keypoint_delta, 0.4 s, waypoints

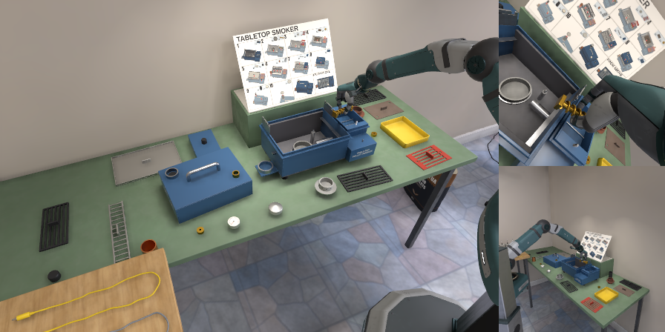R 344 746 1093, 0 100 0, -44 0 90, 8, tips 15 30 124, 15 61 125, 7 45 63. Base. Camera 960, -2 69 72, 100 3 0

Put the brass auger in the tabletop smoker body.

R541530557496500507507500493t501515495i503487495m500500500 B500500500
